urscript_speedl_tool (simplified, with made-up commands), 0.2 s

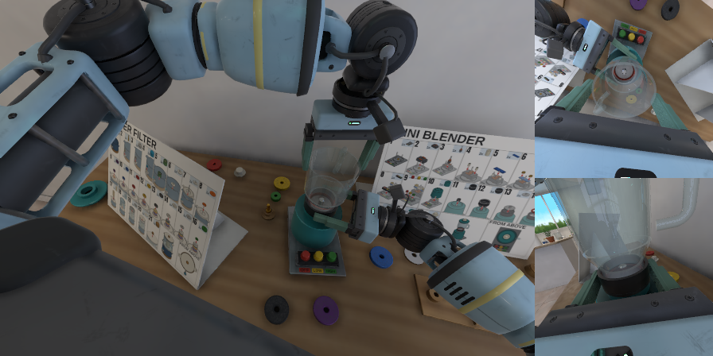R 134 415 294, -93 -1 36, 36 0 93, 79. L 131 284 296, 0 100 1, -100 0 0, 101. Base. Head 22 48. Camera 557, 0 74 67, 100 0 0

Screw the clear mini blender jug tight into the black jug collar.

right: speedl(in_tool([0.000, 0.000, 0.000, 0.00, 0.00, 0.00]), a=5)
right: rq_move(87)
left: speedl(in_tool([-0.001, -0.002, 0.001, 0.01, 0.00, 2.08]), a=5)
left: rq_move(32)
set_base([0.000, 0.000, 0.00])
set_head([0.00, 0.00])
